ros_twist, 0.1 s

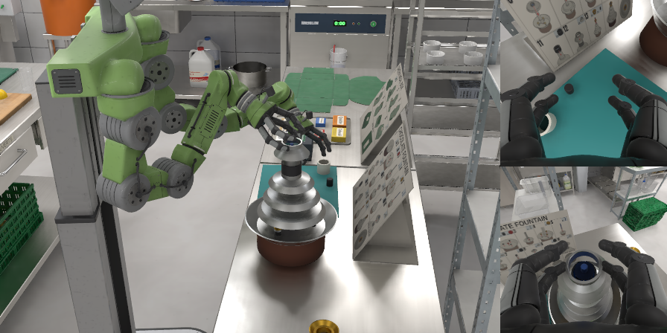R 494 -29 381, 76 -43 -48, -49 -87 0, 43, tips 18 -29 146, 18 29 147, -18 33 147, -18 -33 147. L 603 337 129, 44 -59 -67, -80 -60 0, 81, tips 19 48 147, 18 -48 147, -18 -48 146, -18 48 146. Base. Camera 365 -1576 1149, 0 87 -48, 100 -2 -3

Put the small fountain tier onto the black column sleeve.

right_twist: {linear: {x: -0.004, y: -0.010, z: -0.009}, angular: {x: 0.00, y: 0.00, z: 0.00}}
right_gripper: {position: 0.043}
right_thumb: {thumb_x: 0.000, thumb_y: 0.000, thumb_z: 0.000}
right_index: {index_x: 0.000, index_y: 0.000, index_z: 0.000}
right_middle: {middle_x: 0.000, middle_y: 0.000, middle_z: 0.000}
right_ring: {ring_x: 0.000, ring_y: 0.000, ring_z: 0.000}
left_twist: {linear: {x: 0.000, y: 0.000, z: 0.000}, angular: {x: 0.00, y: 0.00, z: 0.00}}
left_gripper: {position: 0.081}
left_thumb: {thumb_x: 0.000, thumb_y: 0.000, thumb_z: 0.000}
left_index: {index_x: 0.000, index_y: 0.000, index_z: 0.000}
left_middle: {middle_x: 0.000, middle_y: 0.000, middle_z: 0.000}
left_ring: {ring_x: 0.000, ring_y: 0.000, ring_z: 0.000}
cmd_vel: {linear: {x: 0.000, y: 0.000}, angular: {z: 0.00}}
